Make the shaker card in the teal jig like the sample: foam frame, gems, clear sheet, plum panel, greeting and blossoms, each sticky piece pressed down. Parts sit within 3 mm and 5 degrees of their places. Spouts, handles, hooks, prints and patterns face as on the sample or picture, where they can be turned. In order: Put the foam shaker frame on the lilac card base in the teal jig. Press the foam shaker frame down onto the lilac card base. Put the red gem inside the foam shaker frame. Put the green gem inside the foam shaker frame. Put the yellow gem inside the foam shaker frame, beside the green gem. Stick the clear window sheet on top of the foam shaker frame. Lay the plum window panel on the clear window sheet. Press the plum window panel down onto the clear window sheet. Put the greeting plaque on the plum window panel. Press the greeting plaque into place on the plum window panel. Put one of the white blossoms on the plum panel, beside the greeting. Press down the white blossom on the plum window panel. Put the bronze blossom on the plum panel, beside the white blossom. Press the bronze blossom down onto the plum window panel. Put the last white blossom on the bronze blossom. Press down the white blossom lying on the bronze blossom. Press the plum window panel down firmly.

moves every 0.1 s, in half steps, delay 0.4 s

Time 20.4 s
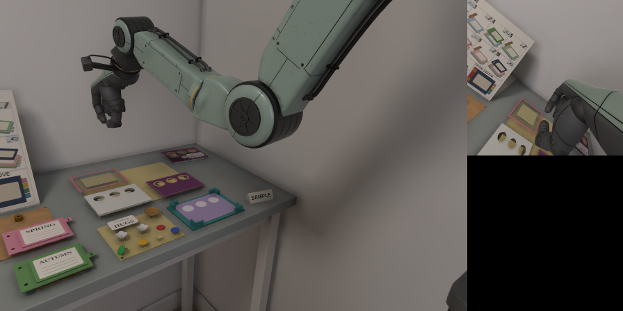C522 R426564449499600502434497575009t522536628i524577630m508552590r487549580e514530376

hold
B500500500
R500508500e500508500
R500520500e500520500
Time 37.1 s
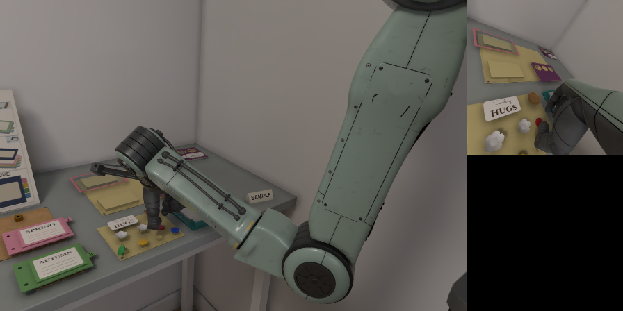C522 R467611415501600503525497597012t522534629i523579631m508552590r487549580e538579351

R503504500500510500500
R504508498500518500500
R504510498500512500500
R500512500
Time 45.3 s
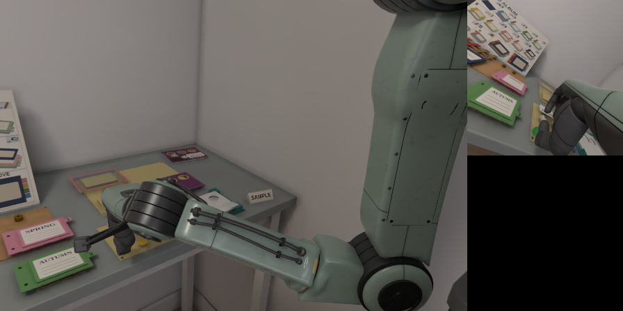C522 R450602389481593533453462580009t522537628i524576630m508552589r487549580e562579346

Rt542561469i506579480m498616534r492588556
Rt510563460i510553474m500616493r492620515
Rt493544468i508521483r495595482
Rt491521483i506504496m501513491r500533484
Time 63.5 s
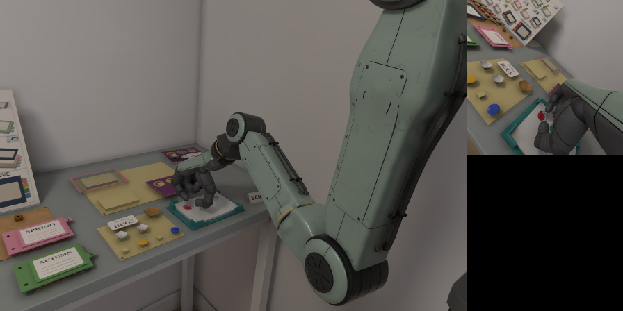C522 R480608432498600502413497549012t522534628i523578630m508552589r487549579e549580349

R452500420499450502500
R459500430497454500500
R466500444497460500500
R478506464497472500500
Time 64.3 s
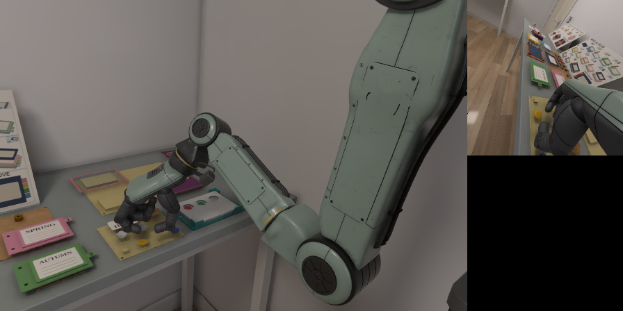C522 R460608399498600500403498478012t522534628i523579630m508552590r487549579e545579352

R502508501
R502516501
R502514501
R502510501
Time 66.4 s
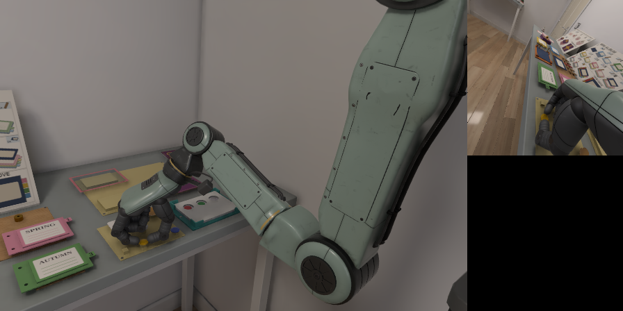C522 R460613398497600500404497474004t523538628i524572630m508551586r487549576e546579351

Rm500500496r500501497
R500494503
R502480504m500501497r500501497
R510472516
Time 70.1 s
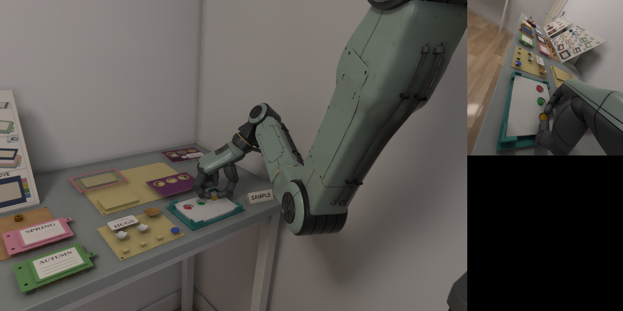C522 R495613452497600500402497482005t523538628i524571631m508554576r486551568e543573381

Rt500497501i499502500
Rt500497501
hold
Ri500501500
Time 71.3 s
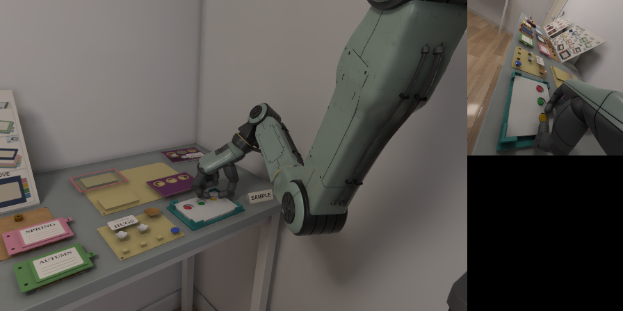C522 R495612452497600500402497482011t522534629i524575630m508554575r487551567e543574381

R483484470506552528500m500500507r500499506
R483494473506552528500m500499505r500499505
R486498479504546524500r500499503
R491500485505536519500
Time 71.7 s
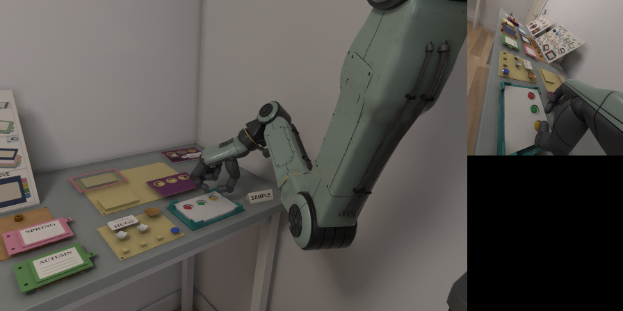C522 R493605450484599504402484508009t522536629i524576631m508553583r487550573e547578366

R498502493503520513500m500500501
R500502497502508504500
hold
hold
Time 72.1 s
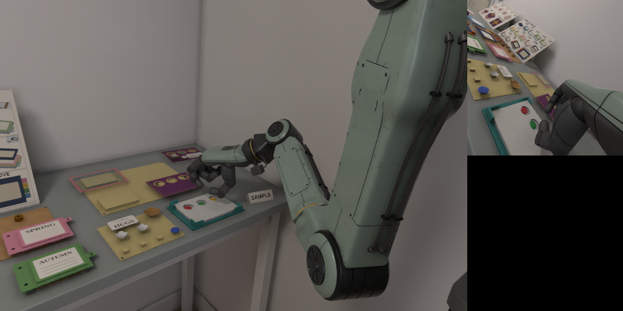C522 R489603445470594515415466541008t523537629i524576631m508552589r487549579e551580344

hold
Rt515505503i499507504m499499505r500500502
Rt541525499i496544511m498511536r500499519
Rt554547487i503574501m496562560r496530556
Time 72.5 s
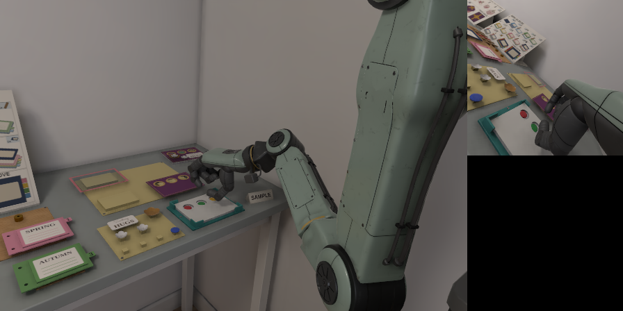C522 R489603444468593519419463546008t523537629i524576631m508552589r487548580e551580342

Rt542562470i510579483m498615537r492592555
Rt510563460i511547480m500613498r492617520
Rt489546467i508518488r495590485
Rt485524482i504508492m501522484
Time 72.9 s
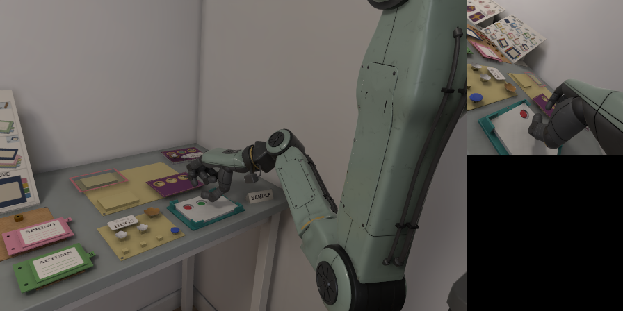C522 R489603444468593519419463546014t562558630i521618642m506565629r486549605e551580342

Rt492506498i498493507m500501500r499512490
Rt498484511i490458527m499454522r501479513
Rt491466517i489417533m500396507r505416516
Rt477450512i494408518m502387464r508385477
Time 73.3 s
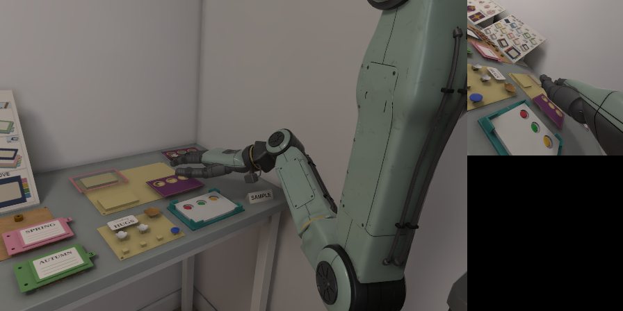C522 R489603444468593519419463546030t572623588i533666622m506677628r478666624e551580342

Rt463445499i500432502m503427440r508411445
Rt471462495i502466495m502476455r504464444
Rt482479493i500490498
Rt493496495i500496499m500499496r500500491
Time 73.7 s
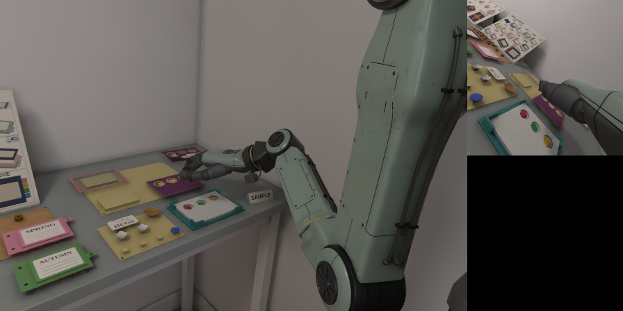C522 R489603444468593519419463546000t558593605i522592654m506577635r483585637e551580342

Rt498499497i500496499r500500497
R500508500t498500498
R500516500t498499498
R500512500
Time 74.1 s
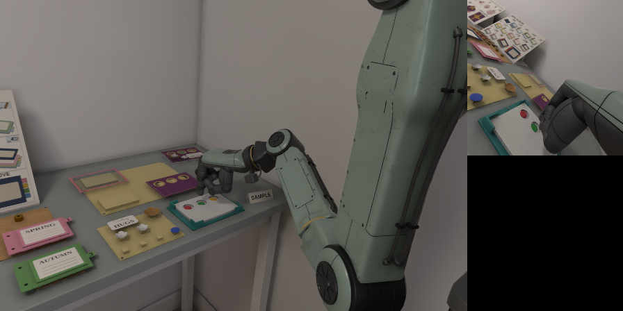C522 R489603444468593519419463546000t529553599i523560650m508553590r487549581e551580342

R500504500i500499500
hold
hold
R500506500
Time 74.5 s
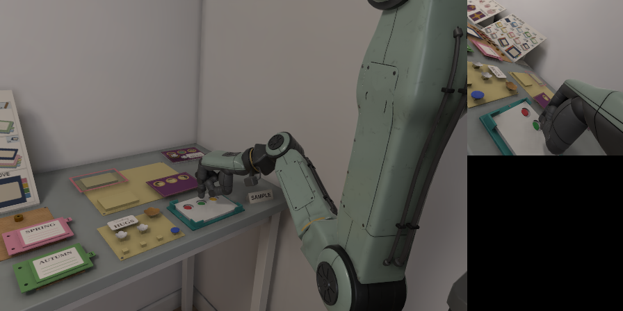C522 R489605444468593519419463546000t527553597i523558649m508552590r487549580e551580341

R500514500
R500516500t500501500
R500514500
R500510500
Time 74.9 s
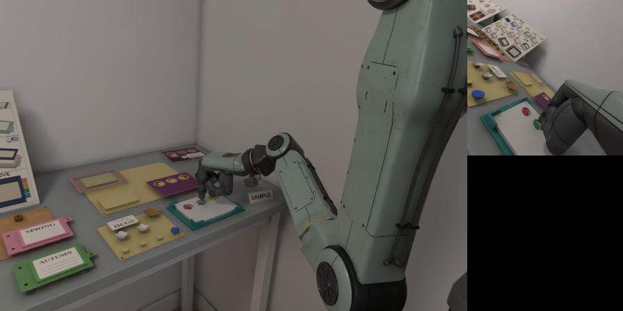C522 R489606444468593519419463546000t527552597i523557649m508552590r487549580e551580341

R500506500
R500504503
hold
R499502504
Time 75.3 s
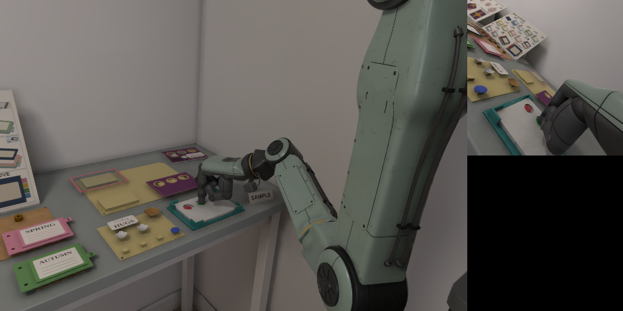C522 R489609444468593519419463546000t527553597i523557649m508552590r487549580e551580341

R499502504
Ri500501500
hold
R500496500
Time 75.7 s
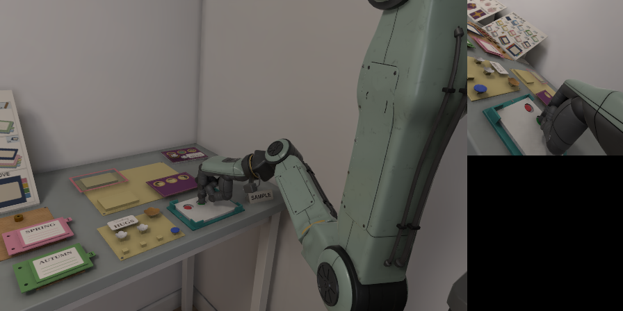C522 R489609445467593519419462546000t527553597i523557649m508552590r487549580e551580341

R500488500i499503501
R499478502
R499474502i500501500
R500478500
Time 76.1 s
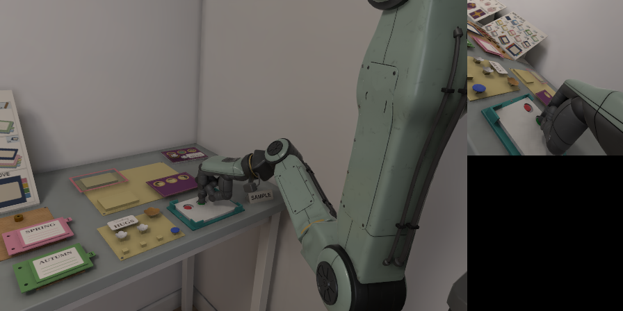C522 R489609445468593519419463546000t527553597i523557649m508552590r487549580e551580342

R501484498
Ri500502501
R500498500
Ri500501501
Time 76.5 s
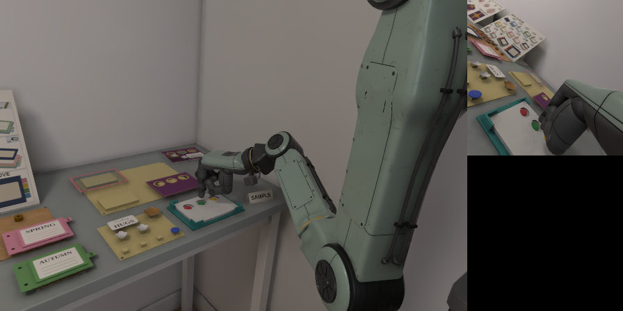C522 R488604445468593519419463546000t527553597i523557649m508552590r487549580e551580343

hold
R499498502498500499500
R491494505489510488500
R481490508479522475500i500499500
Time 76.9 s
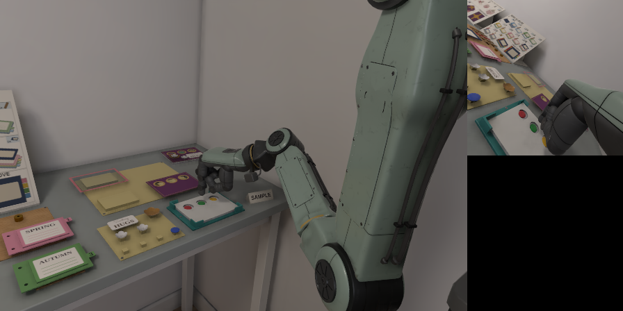C522 R489603445468593519419463546000t527553597i523558649m508552590r487549580e551580343

R473490511473528467500i499500500
R467494512471530466500
R469496513473528467500
R474498513474526468500
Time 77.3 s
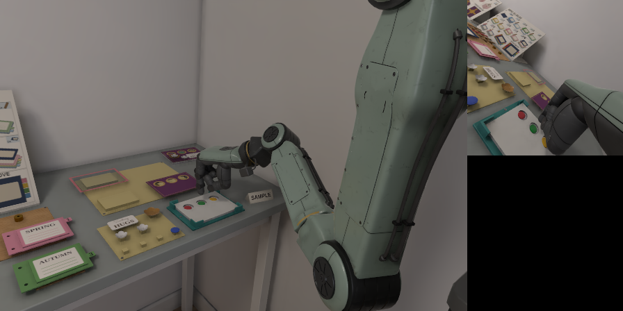C522 R487602446478597513420474555000t527553597i524558649m508552590r487549580e550580347

R485496509481520476500i500501500
hold
R498500499500502497500
Ri500502501
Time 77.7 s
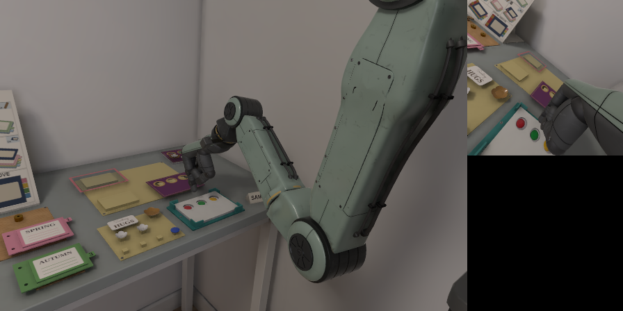C522 R482602448504600494432507573000t527553597i523557649m508552590r487549580e541578364

R500500500
Ri500501500
hold
Ri499501500
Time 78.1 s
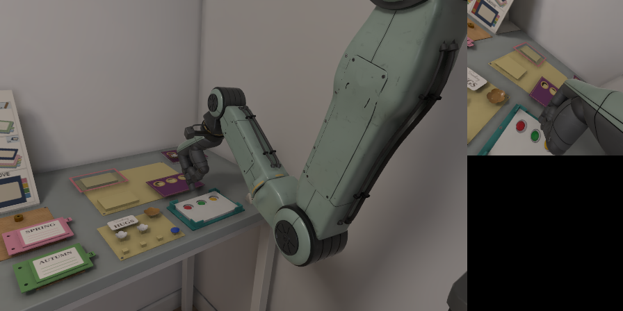C522 R481601448508599490436513576000t527553597i523557649m508552590r487549580e538577367

Rt500501511i498513503
Rt497490535i496536506
Rt494462551i496550504
Rt494441540i498557497
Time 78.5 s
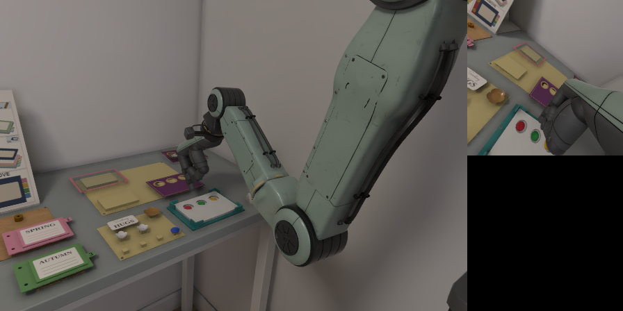C522 R481601448508599490436513576000t527553597i523557649m508552590r487549580e538577367

Rt496448517
Rt498468500
Rt499486497
hold
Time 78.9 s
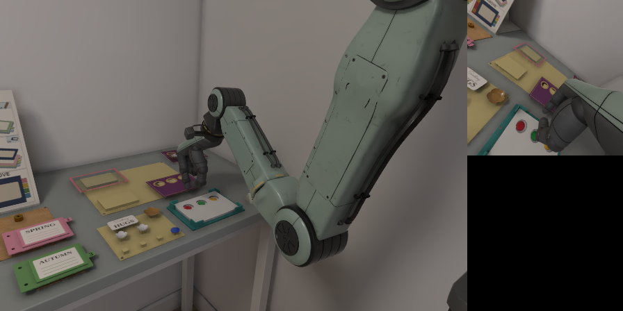C522 R481601448508599490436513576040t522520648i519605653m508552590r487549580e538577366

hold
hold
hold
R486500504t500506501i500494501
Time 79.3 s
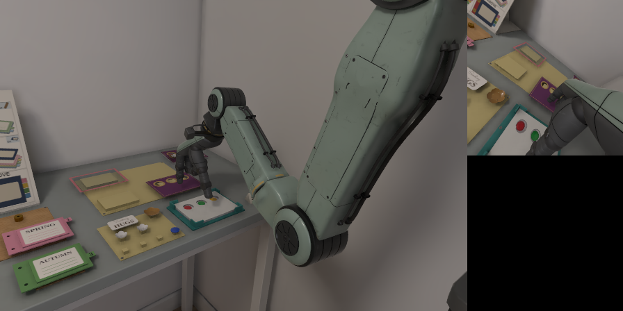C522 R481601448508599490436513576083t520487647i520625648m508552590r487549580e538577366

R466500511t500510501i500490501
R440502520t500512501i500489501
R420504525t500511500i500490500
R409502529t500511500
R404502532t500505500i500494500
R401502533i500498500
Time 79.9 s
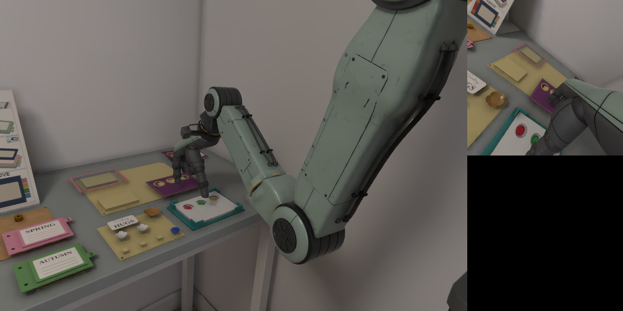C522 R476601450508599490436513576071t520494649i520616650m508552590r487549580e535576370

R401502533t500506500i500493500m500500499r500500499
R402502531t500501500i500498500m501500500r500499500
R401504530t500503500i500496500m501500500r500499500
R401504533t500499500i500501500m500500501r500500501
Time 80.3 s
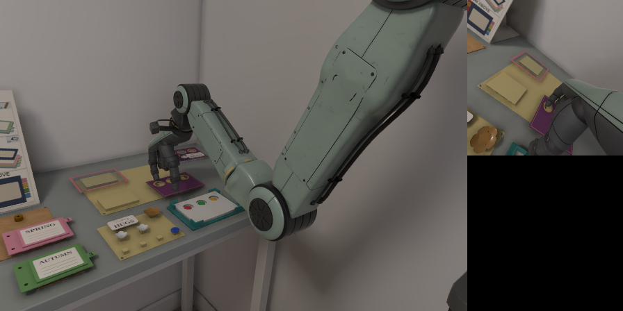C522 R456602456509599490436514575056t520505649i520607650m508552590r487549580e522570381

R404502532m499500500
R409500529r500501500
R419502527
R430502523
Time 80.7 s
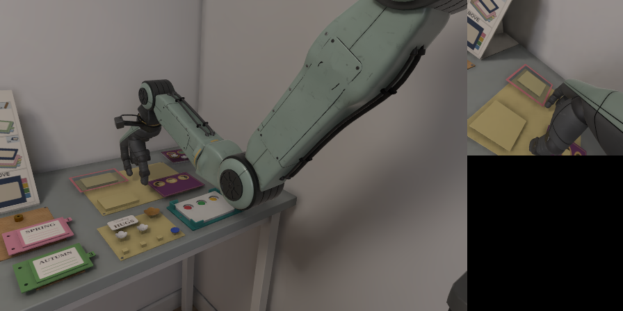C522 R434603463509599490436514575051t520508649i520603650m509552589r487548580e508560390

R441502522
R460504514
R479508506
R493508502
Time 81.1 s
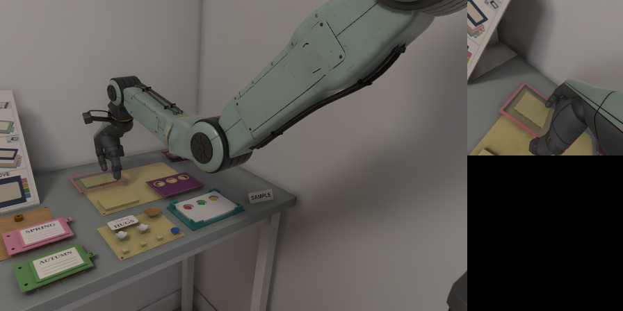C522 R415604469509599490436514575052t520507649i520604650m507552590r487549580e494546398

R499504502
hold
hold
R500506500
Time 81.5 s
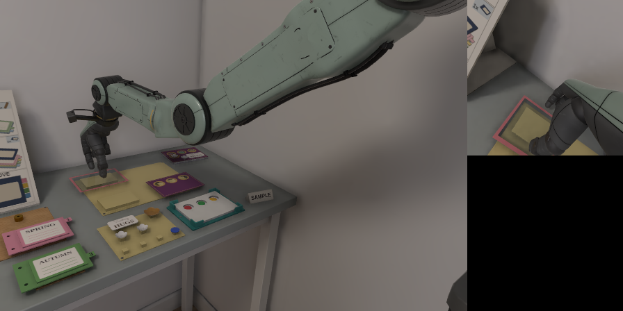C522 R407605472509599490436513575052t520507649i520604650m507552590r487549580e489539401

R500514500
R500516500
R502512501
R502508501
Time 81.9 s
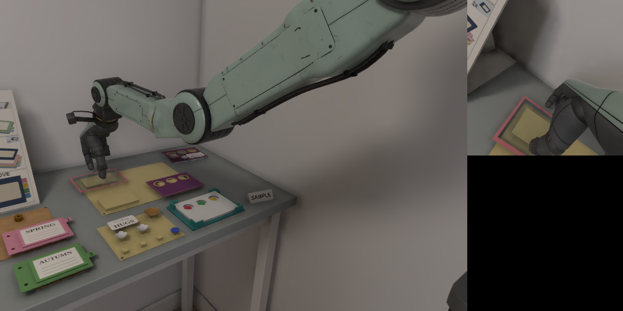C522 R407605472508599490436513576052t520507649i520604650m507552590r487549580e489539400

R501506498
R504504495
R508502491
R506500492
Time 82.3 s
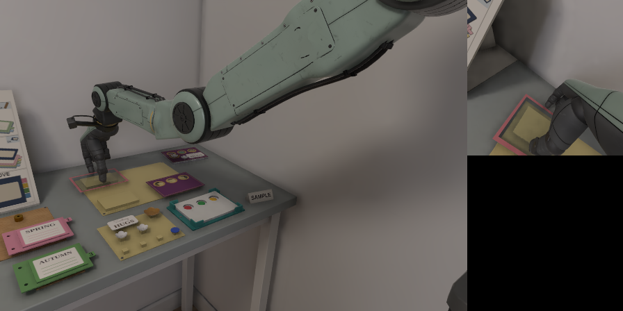C522 R407609472508599490436513576052t520507649i520604650m507552590r487549580e489539401

R504496495
R504492495i500497501
R504490495
R503490497i500497501
